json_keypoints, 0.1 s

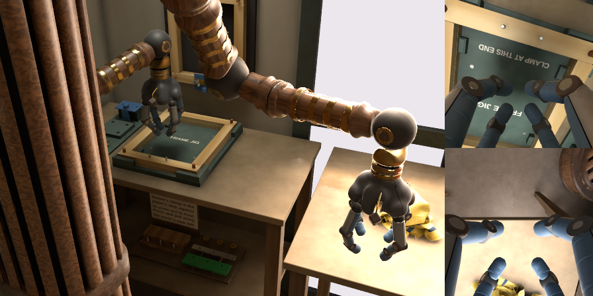R 267 -607 137, 0 0 -100, 63 77 0, 65, tips 0 -42 179, 42 0 179, 0 42 179, -42 0 179. L 530 123 102, -1 -1 -100, -92 39 0, 31, tips 0 25 179, 25 0 179, 0 -25 179, -25 0 179. Base. Camera -626 -723 895, 75 41 -52, 48 -88 -1
{"right": {"points": [267.2, -607.1, 257.4, 240.1, -640.0, 137.5, 293.8, -574.5, 137.3], "thumb": [0.0, -42.5, 179.0], "index": [42.1, -0.1, 178.6], "middle": [-0.3, 41.8, 178.6], "ring": [-42.0, 0.2, 178.7]}, "left": {"points": [531.0, 124.3, 222.2, 506.3, 133.3, 102.4, 553.5, 113.1, 102.1], "thumb": [0.0, 25.5, 179.0], "index": [25.2, 0.0, 178.9], "middle": [0.0, -25.5, 178.8], "ring": [-25.4, 0.0, 178.9]}, "base": [0.0, 0.0, 0.000]}

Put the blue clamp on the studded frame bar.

{"right": {"points": [267.3, -606.9, 257.2, 240.2, -639.9, 137.3, 294.0, -574.3, 137.2], "thumb": [0.0, -42.1, 178.6], "index": [41.5, 0.0, 178.9], "middle": [-0.3, 42.1, 178.7], "ring": [-41.7, 0.3, 178.8]}, "left": {"points": [553.8, 170.1, 221.7, 528.8, 178.3, 101.7, 578.4, 162.1, 101.6], "thumb": [0.0, 25.9, 179.5], "index": [25.7, 0.0, 179.4], "middle": [-0.2, -26.4, 179.3], "ring": [-26.2, 0.0, 179.5]}}
